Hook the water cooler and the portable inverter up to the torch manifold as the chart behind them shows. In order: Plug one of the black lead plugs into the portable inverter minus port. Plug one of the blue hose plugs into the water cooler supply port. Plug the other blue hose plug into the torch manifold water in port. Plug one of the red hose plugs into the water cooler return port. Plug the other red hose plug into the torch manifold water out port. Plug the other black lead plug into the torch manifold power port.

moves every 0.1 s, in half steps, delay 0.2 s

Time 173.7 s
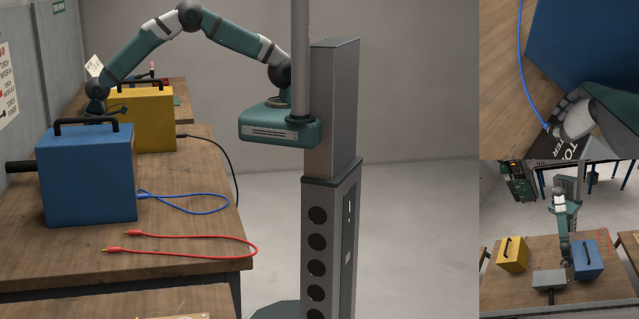C519 R382638666480580557489556418016t515530624i521562625m504561625e464528670

R529492504499502508500t500502499i500498499m500499499
R529496506499502508500t501509498i500493498m500496499
R530496510497504509500t501515495i500490496m500495498
R530498514497506509500t501515494i500490496m500495498
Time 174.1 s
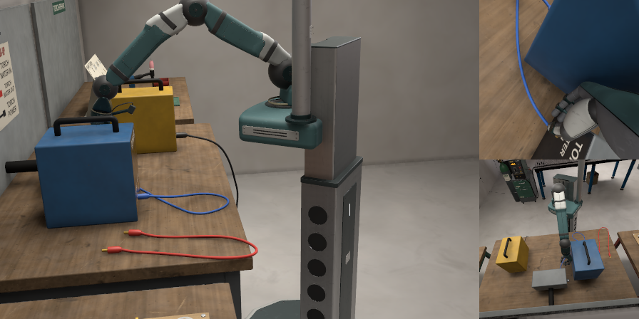C519 R388637666481580557481554418004t516538623i521556624m504557624e467523670

R529498516497508509500t499494502i500506502m500503501
R529500520497510509500i500507503m500505502
R533500519495514507500
R541500518493518509500
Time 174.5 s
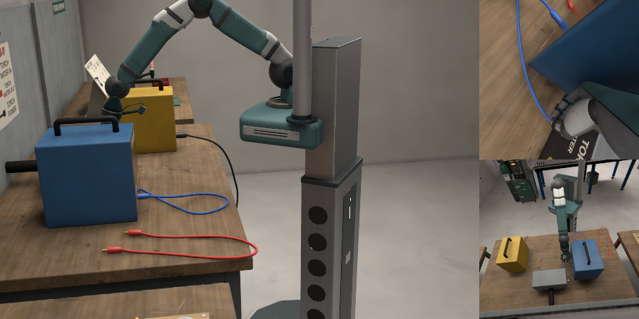C519 R393637669480580556474551418005t515538623i521558625m504558624e472518672

R551500516491520509500
R566500518490524512500
R581498516486528514500
R600498507482532517500
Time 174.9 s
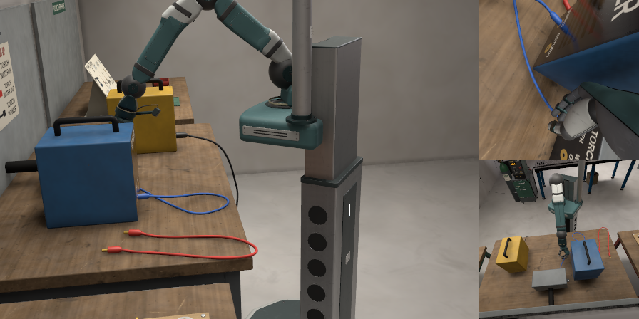C519 R404637672482582554458544420010t515535624i521559626m504560625e478512674

R614500493480530517500
R615500468482520513500
R605500445483508509500
R591500421486494504500
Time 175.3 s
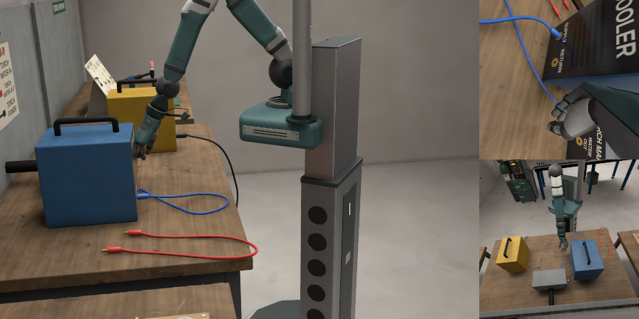C519 R428637669482587546438526426010t515535624i521559626m504560625e489503674

R576502405490484502500
R563502393493476497500
R551502383495472495500
R538502377499472492500
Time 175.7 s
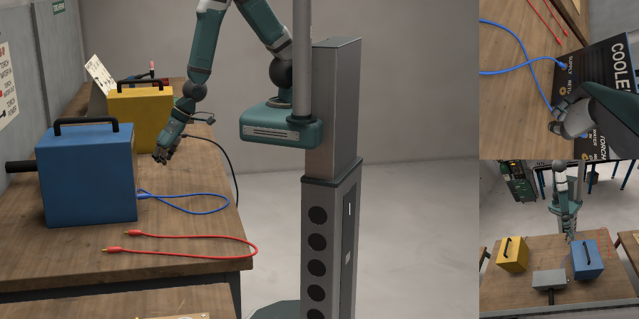C519 R442637652477589539445521419010t515535624i521559626m504560625e496500667

R525502373501472492500
R508502367502472490500
R493502365504474489500
R480500368506478489500
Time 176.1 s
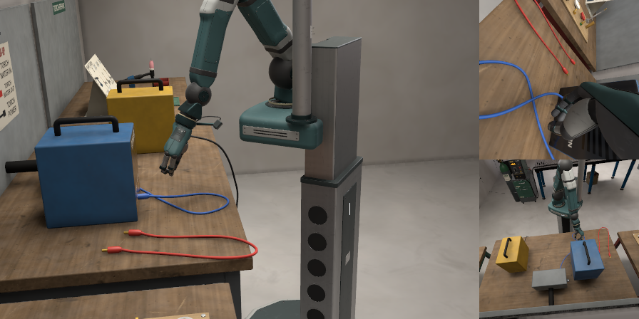C519 R446637628474590534463523410010t515535624i521559626m504560625e498501657

R468500371507482491500
R457502375507484491500
R447504381509488491500
R442508387509490491500
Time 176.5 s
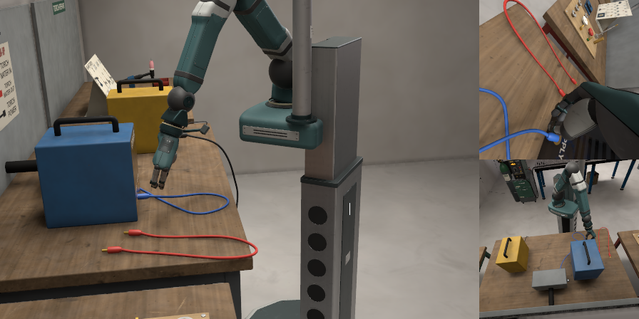C519 R439638603476591535477530407010t515535624i521559626m504560625e494509645

R439514396509492493500
R444524410507494493500
R450532427505496495500
R467538455504496497500
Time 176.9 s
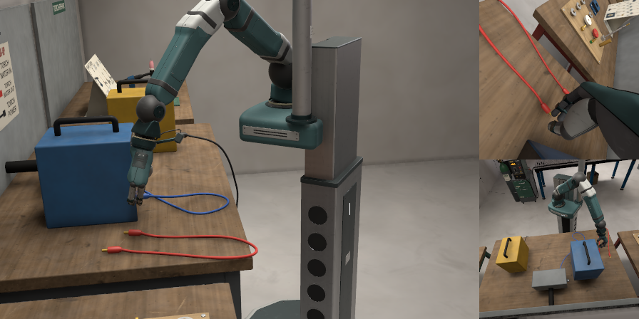C519 R427641582481590540485538409010t515535624i521559626m504560625e486524633

R482536476
R495522491
hold
hold
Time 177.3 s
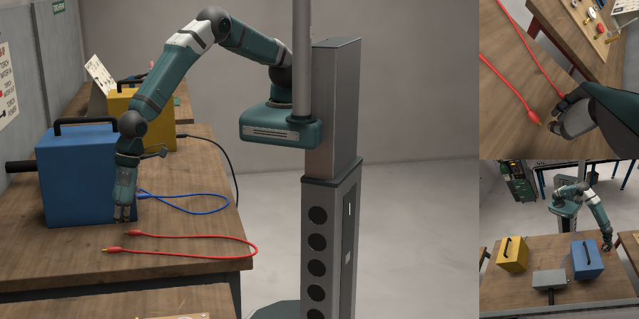C519 R422647575482589542488540409010t515535624i521559626m504560625e481534628

R500500502
hold
hold
R511514506
R520528513
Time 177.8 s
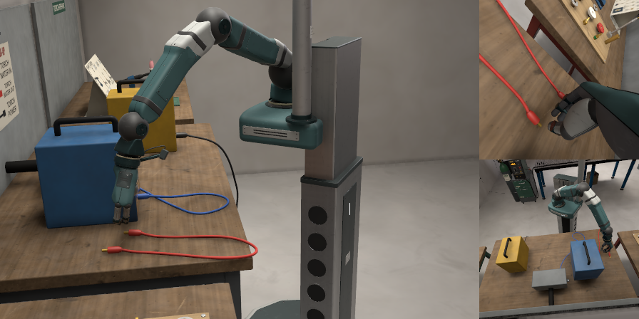C519 R422648575481589541487539409010t515535624i521559626m504560625e481534628

R523542517500502500500
R521550517
R514548512
R507538505
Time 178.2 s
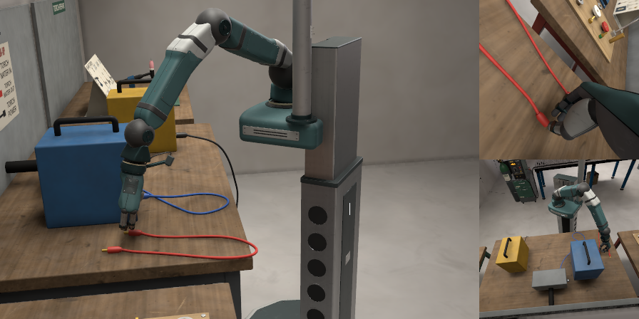C519 R426657579482589541487539409010t515535624i521559626m504560625e481535628

R502520502496506501500
R501508504492514501500
R499506508486522502500t501502500
R500504510481528505500
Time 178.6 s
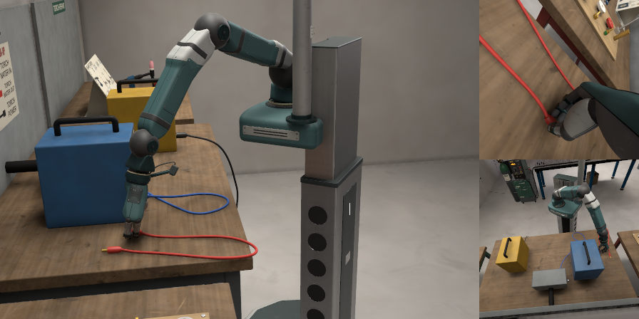C519 R427660579484591539481536409012t514532624i521558625m504560625e480537627

R502504512475532508500i500502500
R502504514469532511500t502504499i500503500
R504502514468528513500
R504502512470524513500t503504500
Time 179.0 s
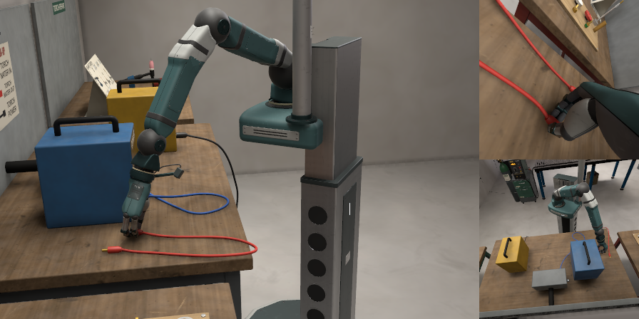C519 R427660580485595527462520410012t514532625i521559625m504560625e481533630

R504502512473522508500t502503500
R503502510476522504500t502506498i500497499m500498499
R501502508482522499500t502510497i500494499m500496499
R501504506485520494500t501507498i500495499m500497499
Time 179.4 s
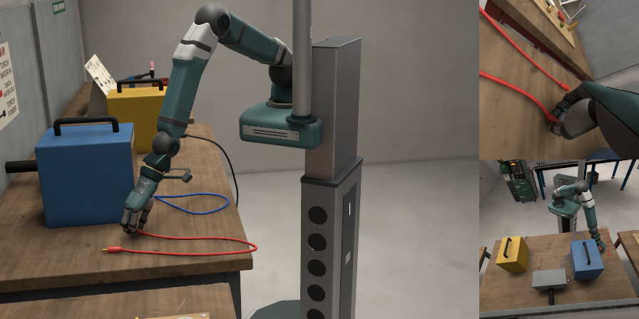C519 R428660582482598511447500415012t514534624i521561625m504561625e481531631

R501506504t500502500i500499500m500499500
R500510502497506496500t500498501i500502500m500501500
R500514502
R500516502
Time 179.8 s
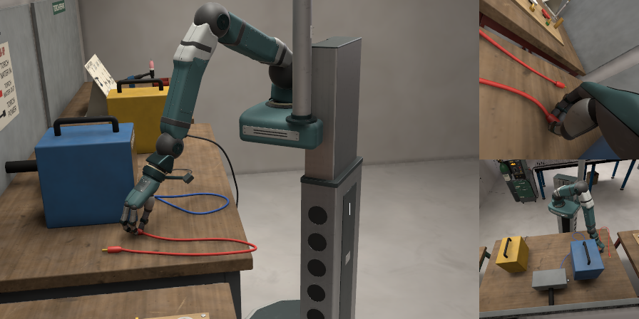C519 R428660582485599505439495421013t514533625i521561625m504561625e481531632

hold
hold
Rt501502500i500495500
hold
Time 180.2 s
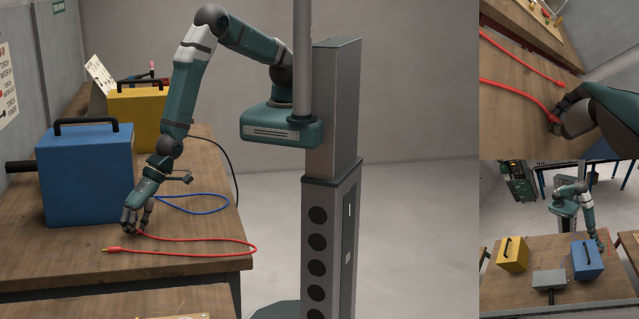C519 R428661582486599506439496421015t514533625i521562625m504563625e480531631

Rt502504499i500498500
Rt503516495i499492497m500495498
Rt504526490i499485494m501491497
Rt505531486i499482492m501490496
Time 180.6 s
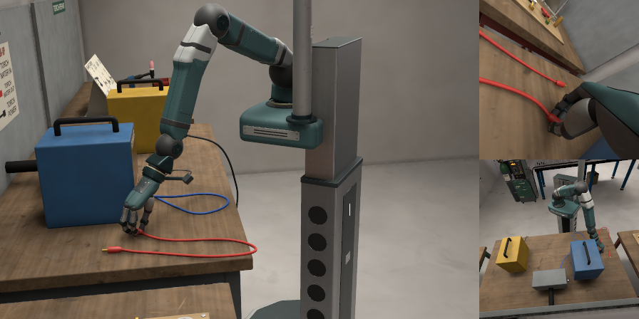C519 R428661582486599506439496421013t514533625i521560626m504562625e480531631

hold
Rm500490496
hold
Rt504530487
hold
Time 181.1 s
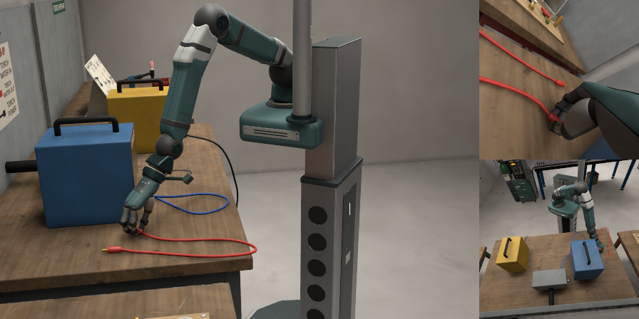C519 R428661582486599506439496421011t514535624i522559625m504562625e480531631

R500504500
R500488502
R503470504
R511448508498502498500
R525436516497506494500
R539428530497510492500
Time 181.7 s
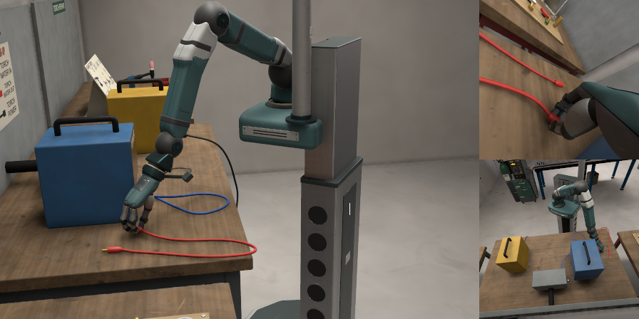C519 R428657583486599506439496421011t514535624i522560625m504562625e482527634

R546426548498510490500
R547430572503508491500
R543442593509504495500
R531460609518496497500
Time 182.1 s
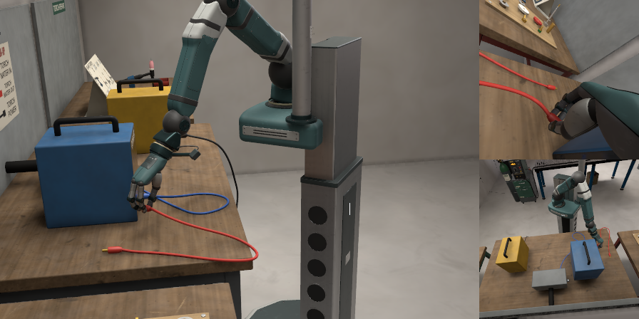C519 R436642590491599505434498425011t514535624i522560625m504562625e491512643

R522476614526488498500
R511490612534478497500
R504502603540470494500
R499514587541462492500
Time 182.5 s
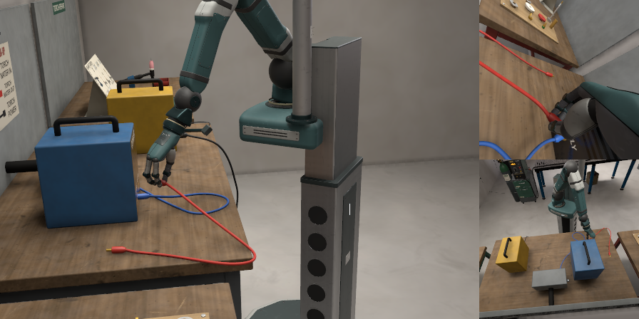C519 R443635615492597521439511422011t514535624i522560625m504562625e498503654

R496522567539458488500
R496528551534454487500
R496532539532454485500
R497534531528454484500t505529488i498481492
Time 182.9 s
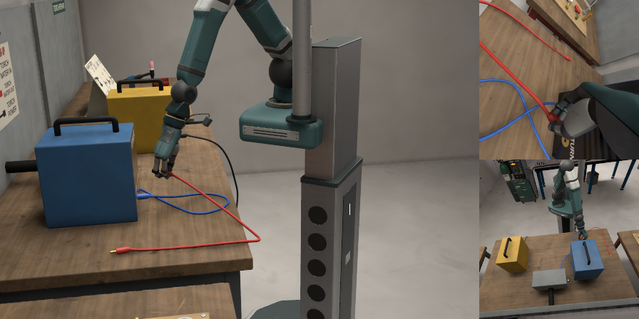C519 R443638630489590543465537414011t514535624i522560625m504562625e494504656

R497534523522456484500
R498530514518460487500
R499524508512468488500
R501518506509476491500
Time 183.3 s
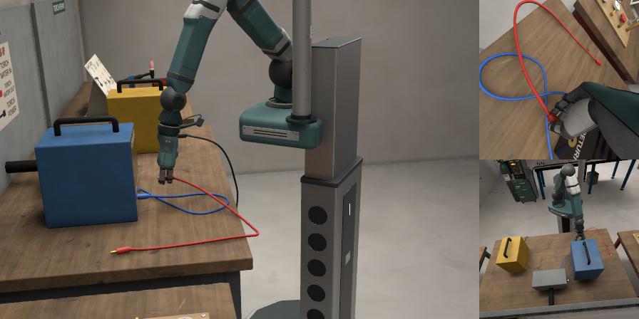C519 R443644635484584552494552415011t515535624i523560625m504561625e487509654

R501514504505484493500
R500506502504492497500
R500500500
R500500500500500500500
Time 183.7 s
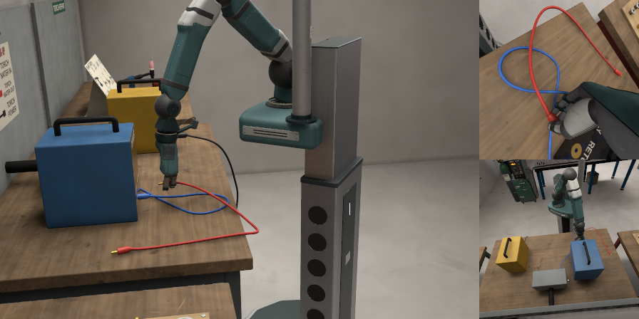C519 R443648636480581555511557419011t515535624i523560625m504561625e485512652

hold
R494500501
R480502503499500504500
R465506507495500509500
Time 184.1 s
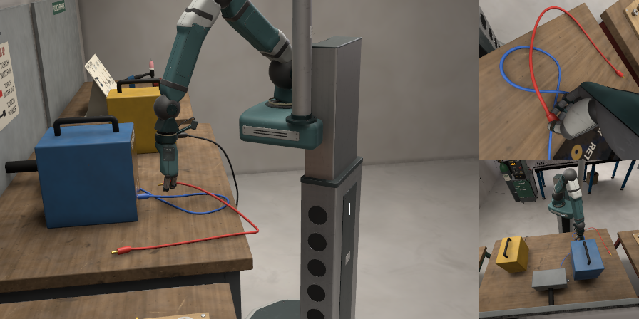C519 R442648636480581555510557419011t515535624i523560625m504561625e485512652

R451510508494502513500t503529487
R446508506496502513500
R454504503497502509500
R470502501
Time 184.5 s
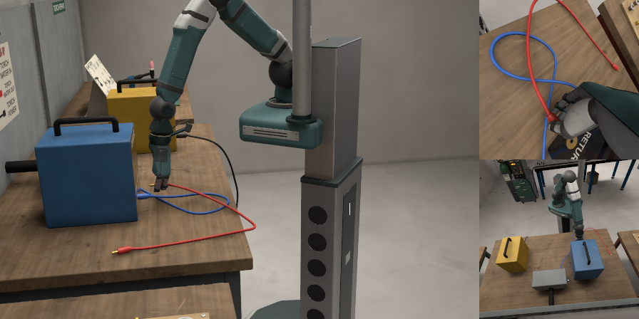C519 R433649637475581552506555417011t515535624i523560625m504561625e481514653

R484500500
hold
R500500500
hold
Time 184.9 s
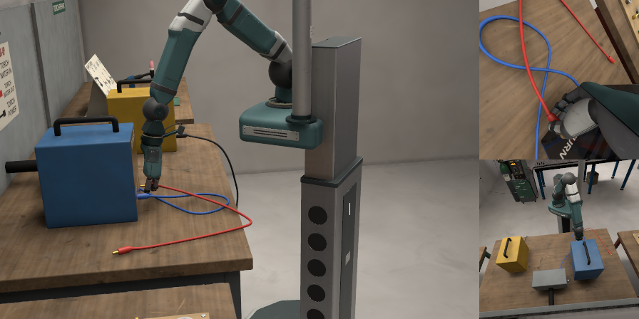C519 R429650638474581552504555416011t515535624i523560625m504561625e480515654

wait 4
R500500498
R498500498502498498500
R496500499
R496500499
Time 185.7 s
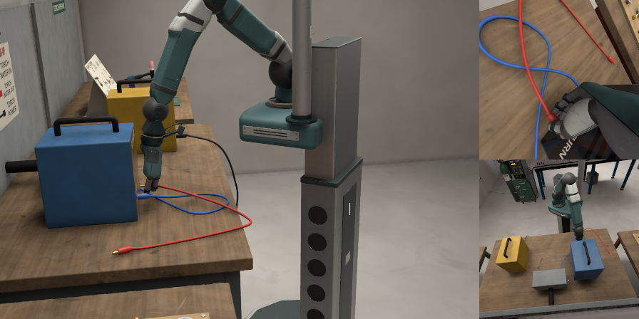C519 R428650637474581552505555417011t515535624i523560625m504561625e479516654

R496498499
R494498501t502529487
R492500501
R492500499
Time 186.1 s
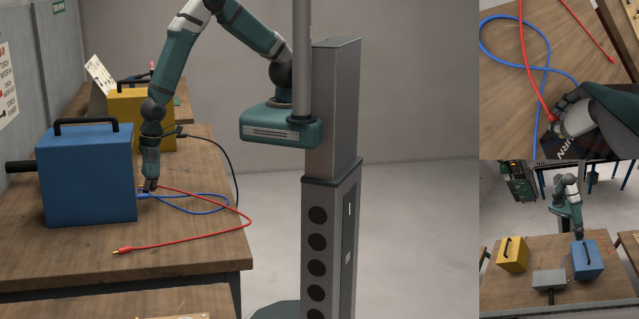C519 R428650637474581552506555417011t515535624i523560625m504561625e479516654

R492500499500500500500
R492500499
hold
hold
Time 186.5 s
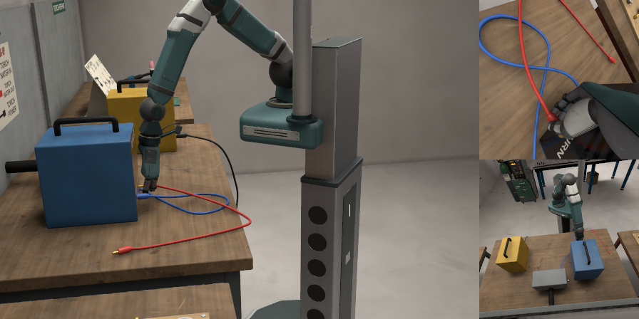C519 R427650637475581553506556417011t516535624i523560625m504561625e479517653

R498498500
R504500501
R505500503
R505500505
R501498504
R498500500
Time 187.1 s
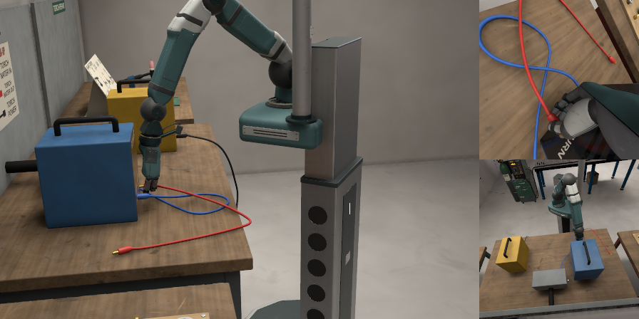C519 R428650638474581552506555417011t515535624i523560625m504561625e479516654

R496500499
R494500499
R494500499
R492498499
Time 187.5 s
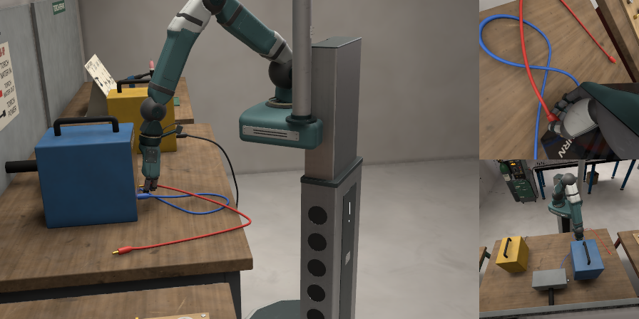C519 R428650638474581553506556417011t515535624i523560625m504561625e479516654

R492498499
Rt500529487i497480491
R492500499
hold
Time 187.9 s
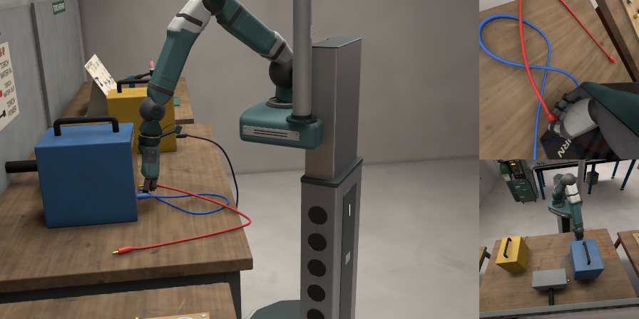C519 R427650638475581553506556417011t516535624i523560625m504561625e479516654

hold
R498498500
R504498501
R506500497
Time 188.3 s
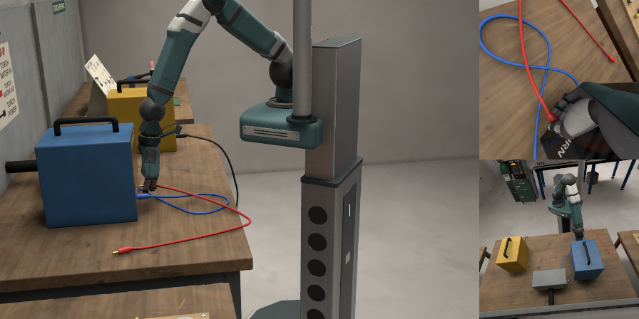C519 R427650638475581553506556417011t516535624i523560625m504561625e479516654

R505500493
hold
R498500498
R496500499
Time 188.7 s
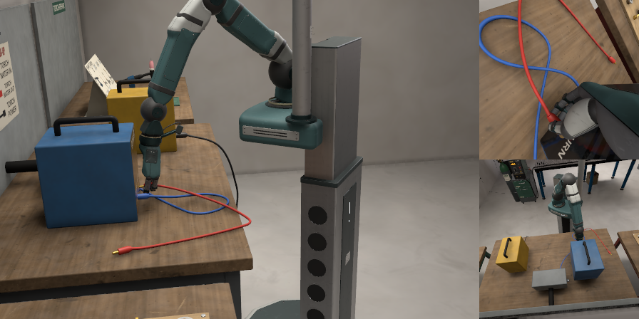C519 R428650637474581552506555417011t514535624i523560625m504562625e479516653

R494500499
R492498499
R490498500
hold
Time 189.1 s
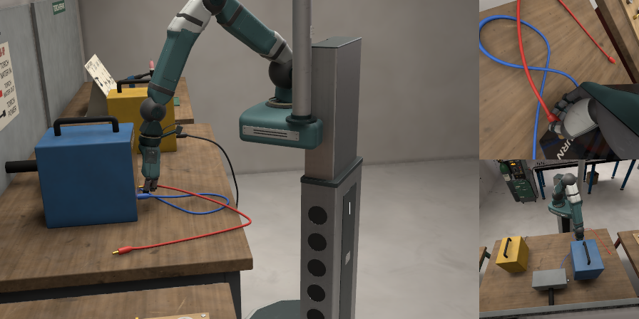C519 R428650637475581553506556417011t514535624i523560625m504562625e479516653

R491500497
hold
hold
R498498500
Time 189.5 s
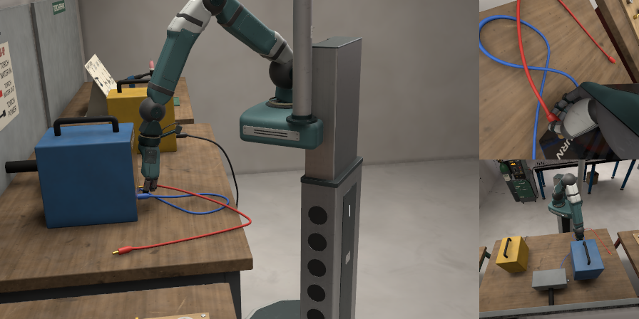C519 R428650637475581553506556417011t515535624i523560625m504561625e479517653

R504498501
R505502503
R503504504
hold
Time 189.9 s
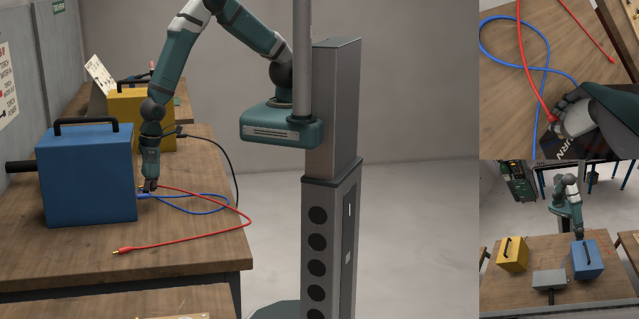C519 R428650637474581552506555417011t514535624i523560625m504562625e479516653

R498500500
R496500501
R494500499
R492500499
